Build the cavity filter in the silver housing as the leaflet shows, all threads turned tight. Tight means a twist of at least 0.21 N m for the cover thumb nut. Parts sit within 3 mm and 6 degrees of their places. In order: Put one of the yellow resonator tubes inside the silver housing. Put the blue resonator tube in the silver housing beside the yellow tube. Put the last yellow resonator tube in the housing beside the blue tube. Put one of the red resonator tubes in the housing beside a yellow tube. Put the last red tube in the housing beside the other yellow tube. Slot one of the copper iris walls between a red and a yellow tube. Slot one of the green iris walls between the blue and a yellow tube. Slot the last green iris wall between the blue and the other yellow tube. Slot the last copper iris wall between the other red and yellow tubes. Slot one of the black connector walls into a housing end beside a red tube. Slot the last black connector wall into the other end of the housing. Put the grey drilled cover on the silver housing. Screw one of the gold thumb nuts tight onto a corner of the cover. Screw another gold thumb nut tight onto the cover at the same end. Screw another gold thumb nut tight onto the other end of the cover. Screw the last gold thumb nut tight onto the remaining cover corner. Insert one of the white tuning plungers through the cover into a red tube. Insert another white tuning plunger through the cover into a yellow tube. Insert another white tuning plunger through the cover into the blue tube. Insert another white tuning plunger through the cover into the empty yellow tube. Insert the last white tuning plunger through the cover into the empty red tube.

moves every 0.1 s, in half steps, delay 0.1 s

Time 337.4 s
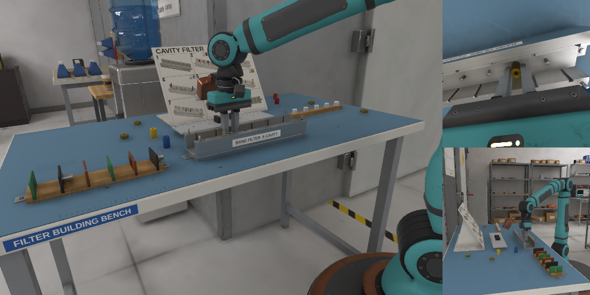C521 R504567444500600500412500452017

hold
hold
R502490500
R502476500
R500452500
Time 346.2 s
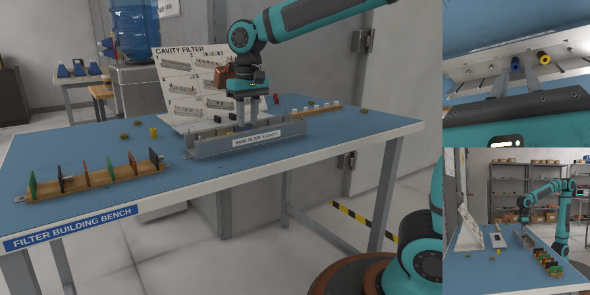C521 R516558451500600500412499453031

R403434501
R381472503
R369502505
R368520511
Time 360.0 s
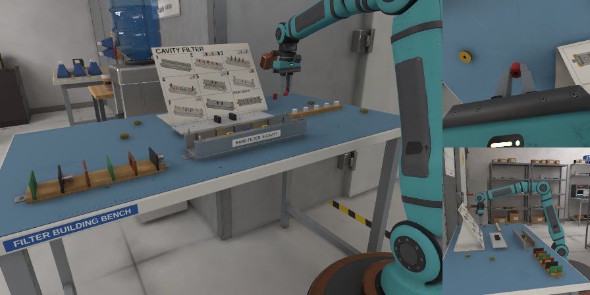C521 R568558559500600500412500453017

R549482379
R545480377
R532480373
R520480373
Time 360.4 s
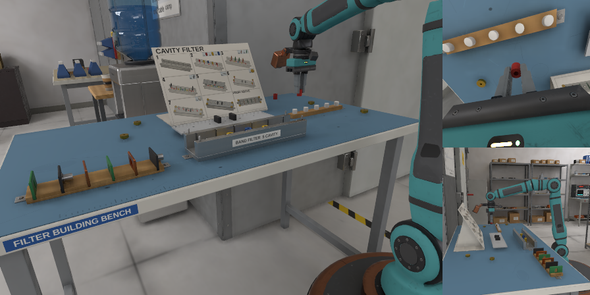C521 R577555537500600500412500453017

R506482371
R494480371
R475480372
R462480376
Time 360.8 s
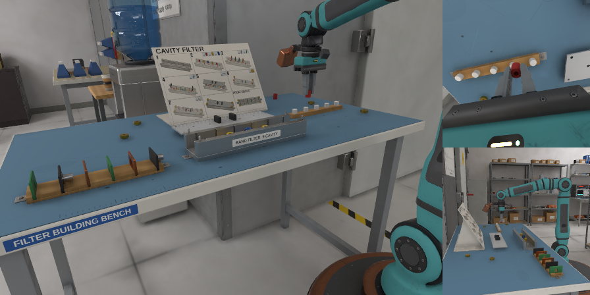C521 R577552514500600500412500453017

R447482383
R436482389
R424484395
R419486398
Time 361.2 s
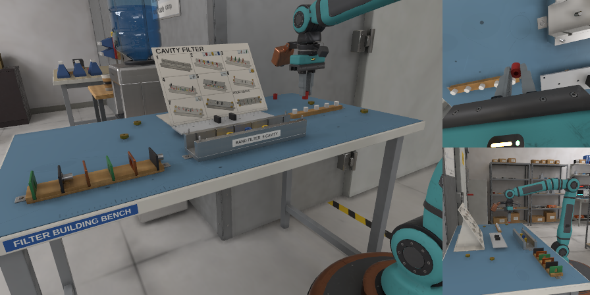C521 R568549493501600500412501453017

R415494400
R415506400
R420526407
R430542420
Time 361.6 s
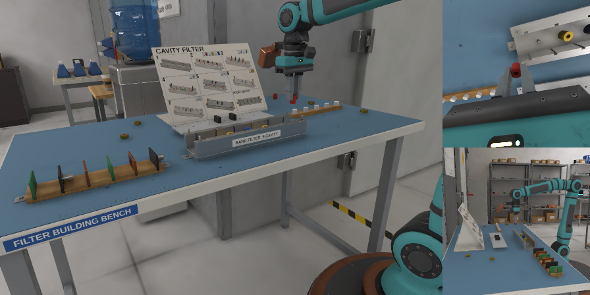C521 R553549475501600500412501453017

R450556441
R468560463
R485552482
R493538493500500502500
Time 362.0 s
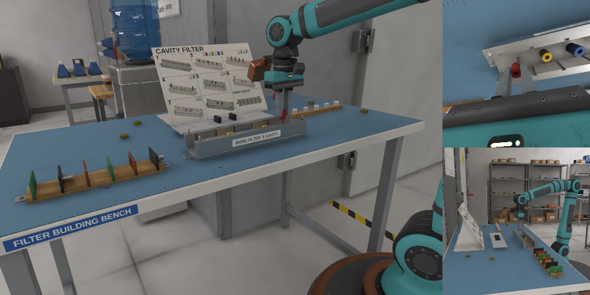C521 R544559465501600500412501453017

R497520496
hold
hold
hold
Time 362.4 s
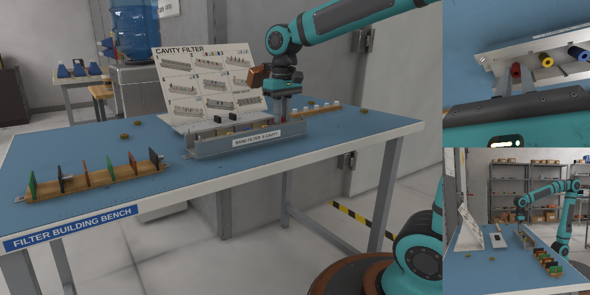C521 R544563465500600500412500453017

R502498500
R502502500
R502506498
R502510498
R502510498
R500510500
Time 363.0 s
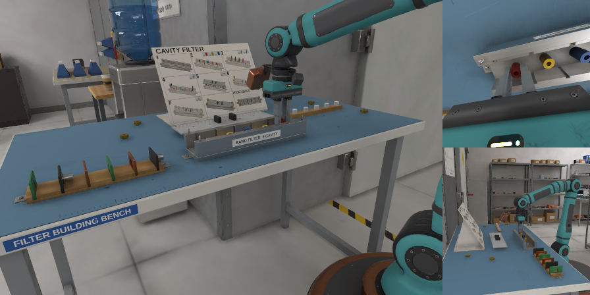C521 R544564465500600500412500453017

R500510500
R502510498
R502508498
R502508498
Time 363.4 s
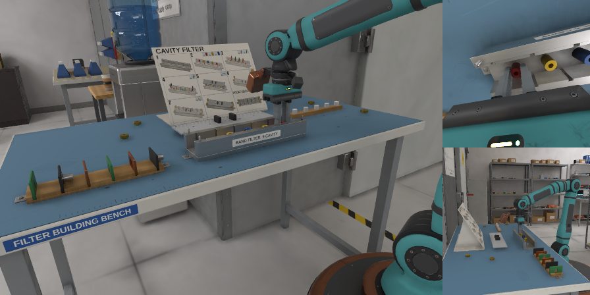C521 R544566465500600500412500453017

R502510498
hold
hold
hold
R502500498500500500514
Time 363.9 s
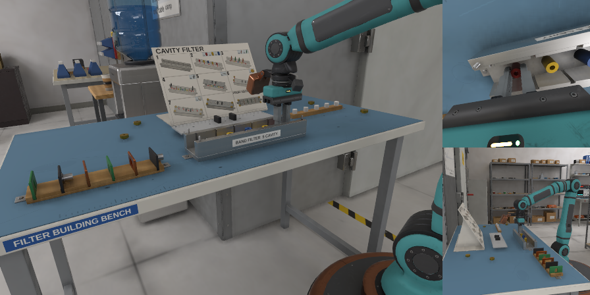C521 R544568465500600500412500453017

hold
hold
R500498500
R500488500
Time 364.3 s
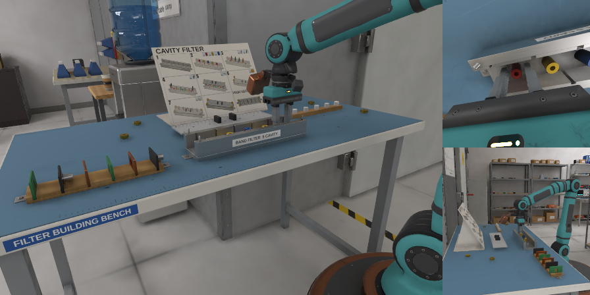C521 R544568465500600500412500453031

R500470500
R503442504
R506410511
R512394535
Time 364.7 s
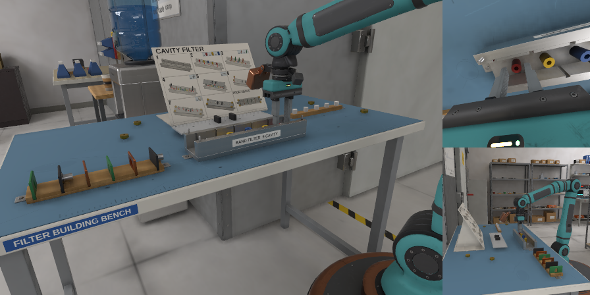C521 R544562465500600500412500453031

R520398562
R529420591
R534446608
R535470616500504500500
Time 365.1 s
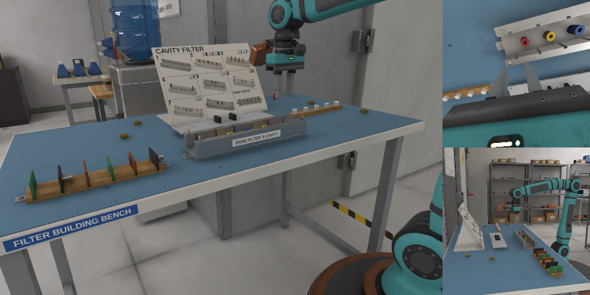C521 R547545477499600500412500453031

R534490612500512498500
R534502608502522498500
R533510606502534498500
R531512606502540500500
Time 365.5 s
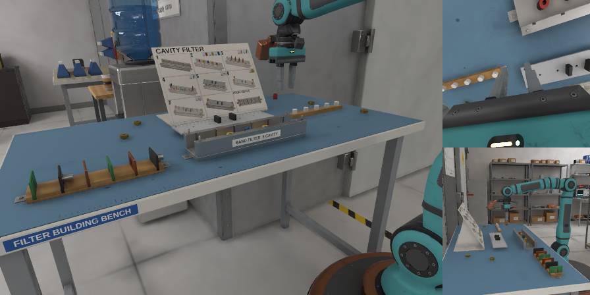C521 R553543498500600500408500461031

R530514609500544500500
R527514607502544500500
R525514607502544500500
R523514606502544500500
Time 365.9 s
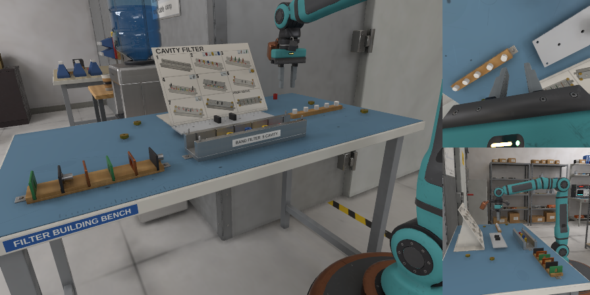C521 R558546517500600500401500487031

R521514608500544500500
R517514609500544498500
R515514609502544498500
R513512609502544500500
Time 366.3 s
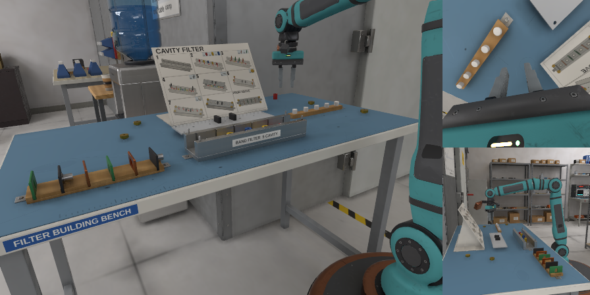C521 R562549537500600499401500515031

R511512608502544500500
R509512608500542500500
R507514608500542500500
R505512609502542500500
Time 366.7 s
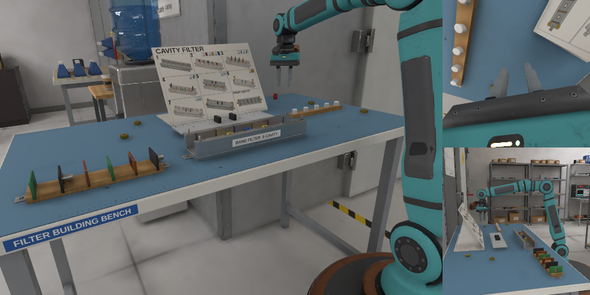C521 R563551557500600499409500541031

R503512609502544500500
R501512607502544500500
R501514607500544500500
R501514609500540500500
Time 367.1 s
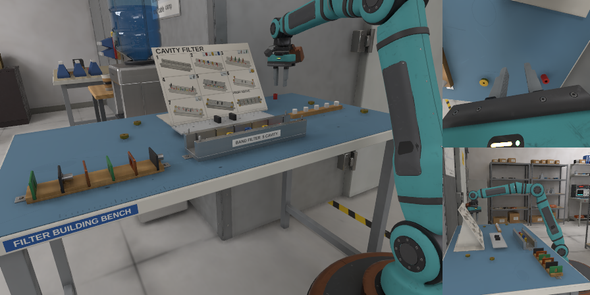C521 R564554577500600500424500565031

R501514609500532500500
R502518601502522500500
R502522587
R502526562
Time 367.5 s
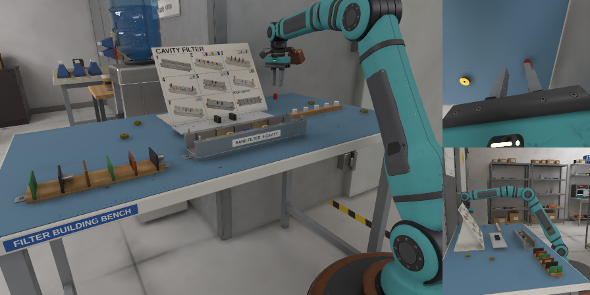C521 R564557597500600500438500578031

R501526534500500500500
R500522514
hold
hold
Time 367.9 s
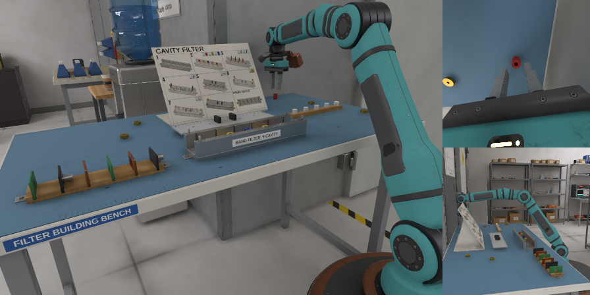C521 R564562603500600500438500578031

R502498498
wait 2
R502510498
R501522496
R501534496
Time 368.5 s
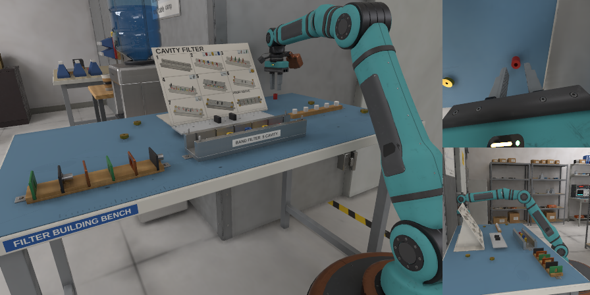C521 R564563603500600500438500578031

R502536498
R502530498
R502520500
hold
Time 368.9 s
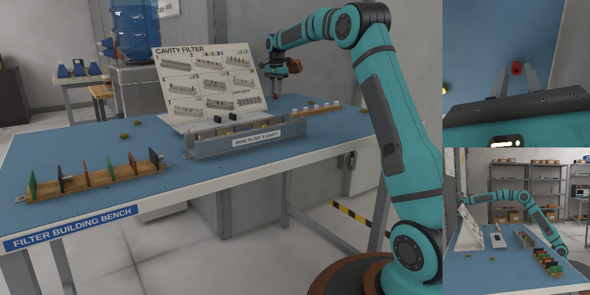C521 R564569603500600500438500578031

hold
hold
R500498498500500500468
hold
hold
